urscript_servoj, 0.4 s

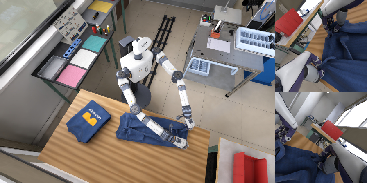R joints 78 18 -70 31 104 -29 -38, 864 -168 48, 41 22 -88, 78 42 47, 2, tips 16 42 122, 21 59 125, 4 59 125, -13 55 122, -27 57 110. L joints 88 -4 -96 31 75 -52 33, 779 -21 15, 0 0 -100, -98 18 0, 1, tips 16 -43 121, 21 -59 125, 4 -59 124, -13 -56 122, -28 -58 109. Torso joints 551. Base. Camera 743 -579 1333, -37 30 -88, 64 77 -1
servoj([1.3548, 0.3146, -1.2168, 0.5413, 1.8192, -0.4981, -0.6670]) # right
rq_move(250) # right
set_thumb([0.016, 0.042, 0.122]) # right
set_index([0.021, 0.059, 0.125]) # right
set_middle([0.004, 0.059, 0.125]) # right
set_ring([-0.013, 0.055, 0.122]) # right
set_little([-0.027, 0.057, 0.110]) # right
servoj([1.5330, -0.0739, -1.6831, 0.5471, 1.3085, -0.9121, 0.5690]) # left
rq_move(253) # left
set_thumb([0.016, -0.043, 0.121]) # left
set_index([0.021, -0.059, 0.125]) # left
set_middle([0.004, -0.059, 0.124]) # left
set_ring([-0.013, -0.056, 0.122]) # left
set_little([-0.028, -0.058, 0.109]) # left
set_torso([0.551])
set_base([0.000, 0.000, 0.0000])

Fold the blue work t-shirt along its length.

servoj([1.3618, 0.3408, -1.2433, 0.5878, 1.7915, -0.4871, -0.6032]) # right
rq_move(255) # right
set_thumb([0.017, 0.051, 0.118]) # right
set_index([0.020, 0.051, 0.122]) # right
set_middle([0.004, 0.056, 0.123]) # right
servoj([1.5661, -0.0216, -1.6989, 0.6804, 1.2606, -0.9211, 0.6717]) # left
rq_move(255) # left
set_thumb([0.017, -0.051, 0.118]) # left
set_index([0.021, -0.052, 0.123]) # left
set_middle([0.004, -0.057, 0.123]) # left
set_ring([-0.013, -0.055, 0.122]) # left
set_little([-0.027, -0.058, 0.109]) # left
set_base([0.000, 0.000, -0.0004])
